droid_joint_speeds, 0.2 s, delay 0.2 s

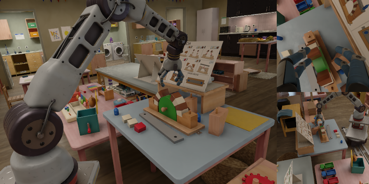R joints 47 38 78 23 56 22, 840 -447 199, 36 10 -93, 17 -98 -4, 67, tips 18 -41 146, 18 42 147, -18 41 147, -18 -42 147. Torso joints 332. Base. Camera -126 -319 472, 95 5 -31, 2 -100 -9

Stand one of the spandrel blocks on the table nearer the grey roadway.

[0.02, 0.07, -0.11, -0.23, -0.09, 0.78, 0.47, 0.000, 0.000, 0.000, 0.000, 0.000, 0.000, 0.000, 0.000, 0.000, 0.000, 0.000, 0.000, 0.000, 0.000, 0.000, 0.00]
